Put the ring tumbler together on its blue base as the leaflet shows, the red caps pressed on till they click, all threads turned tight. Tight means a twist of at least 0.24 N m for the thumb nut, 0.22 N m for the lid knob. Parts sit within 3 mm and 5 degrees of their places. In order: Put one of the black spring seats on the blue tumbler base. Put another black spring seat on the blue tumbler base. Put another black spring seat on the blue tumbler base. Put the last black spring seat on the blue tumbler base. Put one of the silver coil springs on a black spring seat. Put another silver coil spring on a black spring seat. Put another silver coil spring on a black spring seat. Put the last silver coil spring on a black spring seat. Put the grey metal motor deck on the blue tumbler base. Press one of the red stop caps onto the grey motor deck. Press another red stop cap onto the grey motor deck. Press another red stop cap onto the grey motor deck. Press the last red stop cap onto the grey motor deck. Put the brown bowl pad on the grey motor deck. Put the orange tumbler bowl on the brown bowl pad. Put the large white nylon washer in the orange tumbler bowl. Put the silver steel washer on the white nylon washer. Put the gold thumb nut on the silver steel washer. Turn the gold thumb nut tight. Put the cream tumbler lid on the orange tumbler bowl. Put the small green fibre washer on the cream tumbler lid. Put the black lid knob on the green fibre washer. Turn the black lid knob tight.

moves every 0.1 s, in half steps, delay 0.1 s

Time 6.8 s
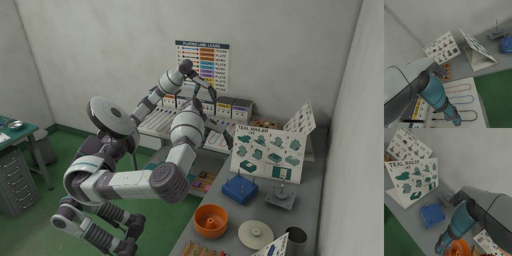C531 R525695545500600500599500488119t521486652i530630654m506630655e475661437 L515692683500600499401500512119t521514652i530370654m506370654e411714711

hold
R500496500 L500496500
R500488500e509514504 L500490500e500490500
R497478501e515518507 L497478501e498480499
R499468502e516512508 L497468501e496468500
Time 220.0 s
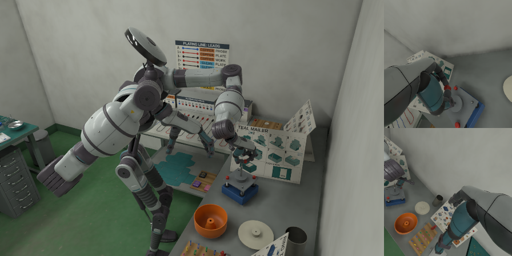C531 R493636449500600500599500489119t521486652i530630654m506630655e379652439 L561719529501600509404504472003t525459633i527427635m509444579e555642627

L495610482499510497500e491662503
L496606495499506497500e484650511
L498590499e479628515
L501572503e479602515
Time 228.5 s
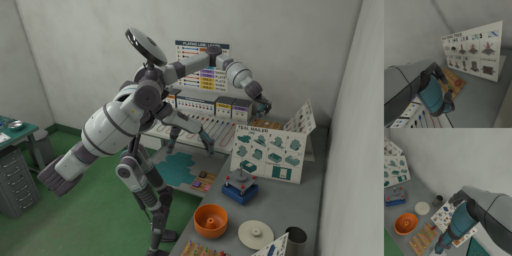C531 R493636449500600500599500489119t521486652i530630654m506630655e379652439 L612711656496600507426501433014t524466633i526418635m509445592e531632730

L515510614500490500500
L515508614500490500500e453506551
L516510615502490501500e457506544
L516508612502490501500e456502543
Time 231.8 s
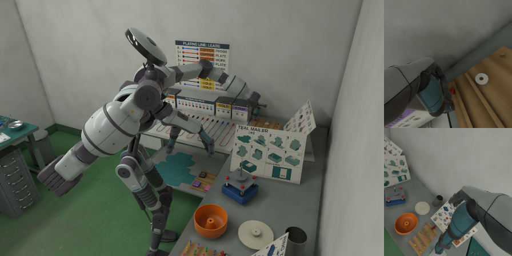C531 R493636449500600500599500489119t521486652i530630654m506630655e379652439 L624770753491599504455500411014t524466633i526418635m509445592e517659744

L500532500
L500526500e512508489
L500516500500500500500
L500506500
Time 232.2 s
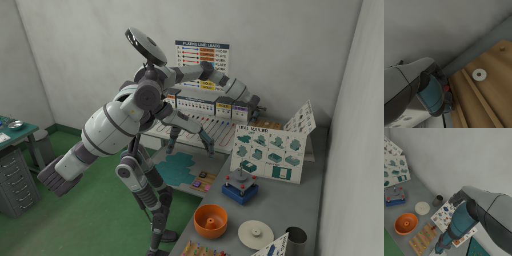C531 R493636450500600500599500489119t521486652i530630654m506630655e379652439 L624777753491599504455500410014t524466633i526418635m509445592e520661741

hold
hold
hold
Lt500496500i500503501
Lt500495500i500504501
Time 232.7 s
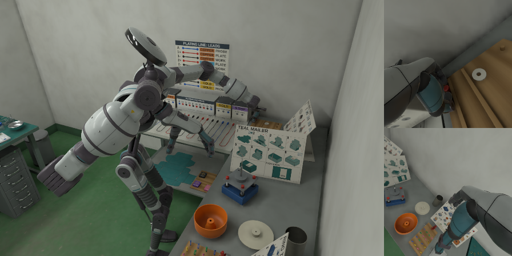C531 R493636449500600500599500489119t521486652i530630654m506630655e379652439 L624777753491599505455500410013t524465633i526418635m509445592e520662741

hold
Li500504501
Lt500499500i500504501
Lt500499500i500504501
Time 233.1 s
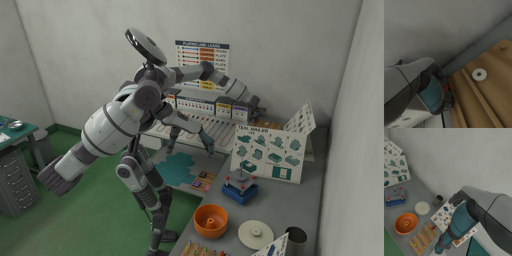C531 R493636449500600500599500489119t521486652i530630654m506630655e379652439 L624777753491599505456500410006t524461633i526423635m509445592e520662741

Lt500498500i501505500
Lt500501500i500501500
Lt500497498i500503498m500500499
Lt501494496i501505497m500501496
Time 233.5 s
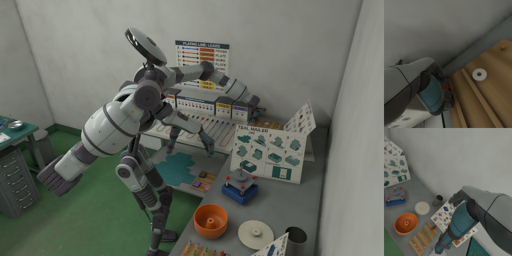C531 R493636449500600500599500489119t521486652i530630654m506630655e379652439 L624777753491599504456500410005t524461633i527425635m509445592e520662741

L501504498t501491496i501508497
Lm500500496
L501500498t501492498m500500496
L501494498i501508497m500500496
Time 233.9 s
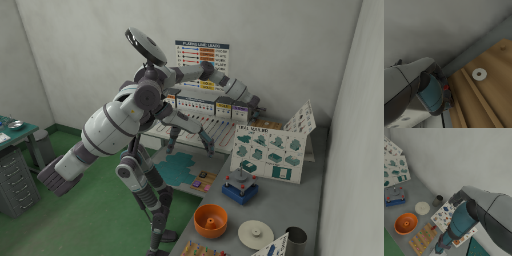C531 R493636449500600500599500489119t521486652i530630654m506630655e379652439 L624777753491599504456500410003t524459632i527426634m509446587e520662741

L501488498t501492497m500500496
L501482498t502491497i502509496m500500496
L500474500
L500464500m500500496
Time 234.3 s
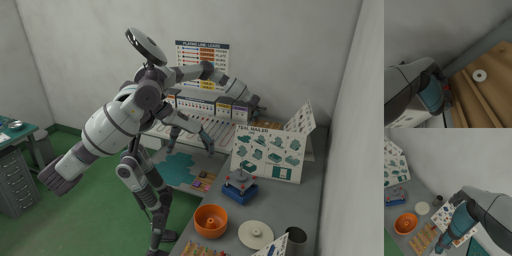C531 R493636449500600500599500489119t521486652i530630654m506630655e379652439 L625774753491599504455500411002t524459632i527426635m509446582e519660742

L499448502
L498430499
L498412496500504500500m500498498e477456525
L495398492500510500500e472452529
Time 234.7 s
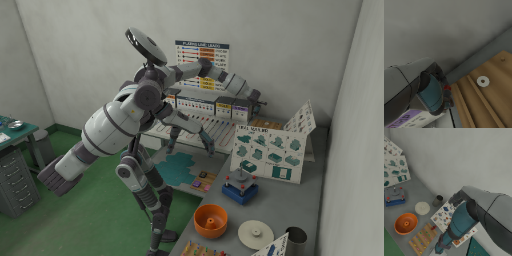C531 R493636450500600500599500489119t521486652i530630654m506630655e379652439 L624760753491600505455500411002t524459633i527426635m509445579e515654747

L495388482500514500500e462454533
L489388469500516500500e464456529
L484396451502516501500
L478406434499516502500
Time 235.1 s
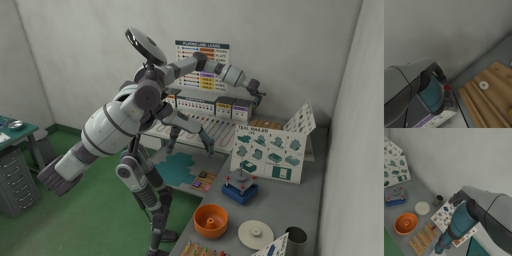C531 R493636450500600500599500489119t521486652i530630654m506630655e379651439 L622738747493600506445501416003t524459633i527426635m509444578e507645753

L472424418499516502500
L468436406499516502500
L465454395502516501500e492482505
L463468391500516500500e505482496
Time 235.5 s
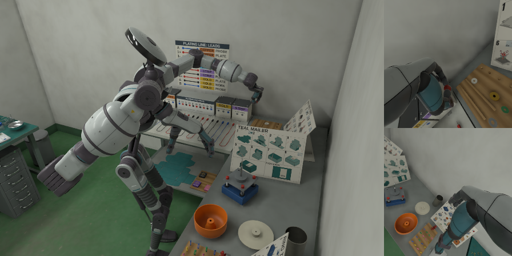C531 R493636449500600500599500489119t521486652i530630654m506630655e379651439 L617725731494600507437501422003t524459633i527426635m509444578e503642756

L463478388499516502500e509486494
L464482386499516502500e513490491
L462486385499516502500e521492485
L462486385499516502500e526490481
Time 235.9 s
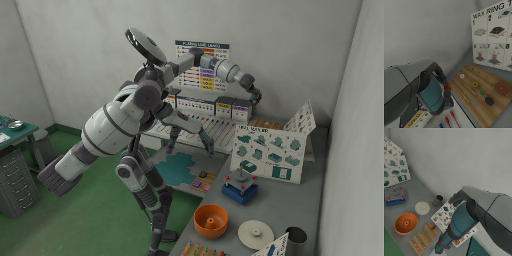C531 R493636449500600500599500489119t521486652i530630654m506630655e379652439 L609720706495600508428502431003t524459633i527426635m509444578e504638755

L462486385499516502500e531490477
L462486385501516503500e536490473
L462486385499516502500e538490470
L462484385500516500500e540488467
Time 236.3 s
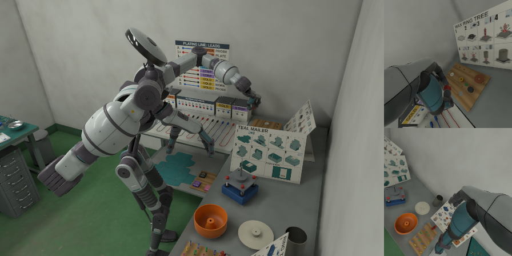C531 R493636449500600500599500489119t521486652i530630654m506630655e379652439 L601716682496600509420502439003t524459633i527426635m509444578e511636750

L461486387500516500500e544488462
L463486388500516500500e547486456
L463486388499516502500e551486450
L461486387499516502500e553488446
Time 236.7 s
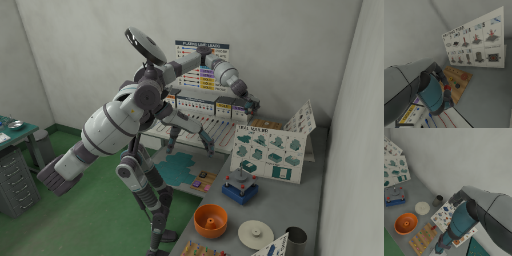C531 R493636450500600500599500489119t521486652i530630654m506630655e379651439 L593713659498599510414503449003t524459633i527426635m509444578e520633741

L461484387499516502500e554488442
L463482388500516500500e554486437
L463482388500516500500e555484429
L463484388500516500500e555486426
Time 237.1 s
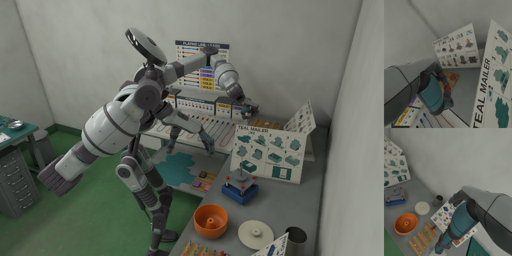C531 R493636450500600500599500489119t521486652i530630654m506630655e379652439 L585710636499599510409504459003t524459633i527426635m509444578e532631729

L464482386500516500500e554486420
L463486388500516500500e551488416
L463486388500516500500e549486413
L461484387500516500500e547488409
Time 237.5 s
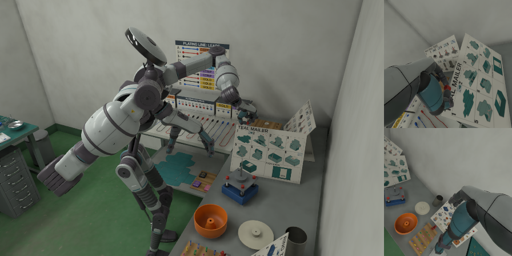C531 R493636449500600500599500489119t521486652i530630654m506630655e379651439 L578706613501599511405504469003t524459633i527426635m509444578e542628711

L463484388500516500500e543490407
L463486388500516500500e538490403
L463494388499516502500e535494401
L463504388500516500500e533500397
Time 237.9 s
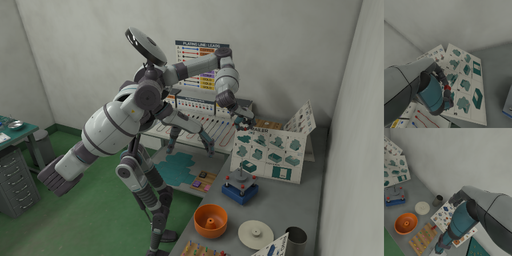C531 R493636449500600500599500489119t521486652i530630654m506630655e379651439 L570704590502599511402504480003t524459633i527426635m509444578e551626691

L462526392500516500500e530514398
L467546400500516500500e525526402
L470570417500516500500e520542418
L478592438498516499500e515554436
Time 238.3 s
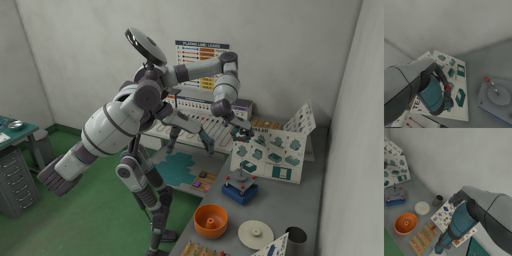C531 R493636449500600500599500489119t521486652i530630654m506630655e379651439 L564710571503599511401504490003t524459633i527426635m509444578e555628675

L485604460498516499500e510560459
L492606478498516499500e507562478
L497598491498512499500e503558488
L498594499e502556494
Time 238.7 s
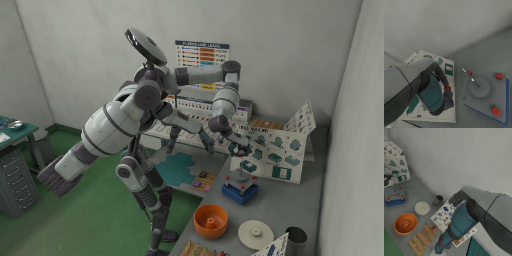C531 R493636449500600500599500489119t521486652i530630654m506630655e379652439 L561733563505599511400505502003t524459633i527426635m509444578e558642664

L502578501e500546496
L500562500e499538497
L499540502e501526498
L501518503
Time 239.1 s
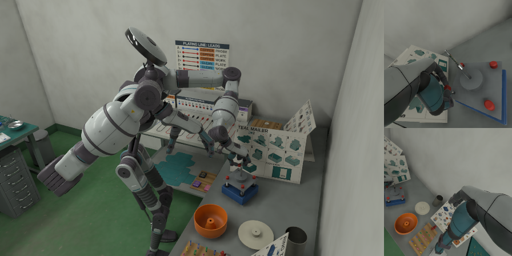C531 R493636449500600500599500489119t521486652i530630654m506630655e379651439 L561746563505599511400505502003t524459633i527426635m509444578e558650662

hold
hold
hold
hold
L500506500
